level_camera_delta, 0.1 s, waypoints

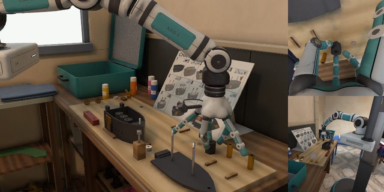R 203 372 751, 0 100 0, 63 0 78, 40, tips 0 -28 147, 113 -36 129, 17 23 147, -16 22 147, -112 -37 129. Base. Camera 428, 0 29 96, 100 1 0

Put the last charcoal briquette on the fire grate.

R500499500500499500490t500506500i500500500m497497501r503496501l500500500 B500500500
